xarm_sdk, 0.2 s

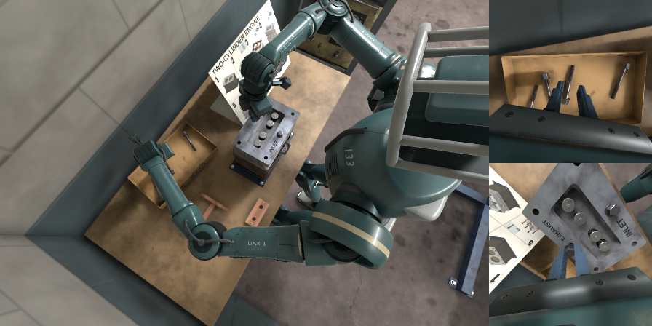R 405 0 241, 0 1 -100, -86 51 0, 16. L 650 254 75, 27 -12 -95, -41 -91 0, 26. Base. Camera 230 339 898, 17 -27 -95, -86 -52 -1
right.set_servo_cartesian([405.4, -0.3, 240.5, 180.0, 0.3, -120.7])
right.set_gripper_position(123)
left.set_servo_cartesian([650.2, 253.9, 75.0, 179.8, -17.4, -23.9])
left.set_gripper_position(204)
base.move(0.0, 0.0, 0.0)

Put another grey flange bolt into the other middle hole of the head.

right.set_servo_cartesian([405.3, -1.2, 225.5, 180.2, -0.1, -119.7])
right.set_gripper_position(0)
left.set_servo_cartesian([650.1, 253.7, 75.2, 179.8, -17.4, -23.9])
base.move(-0.2, 0.0, 0.0)
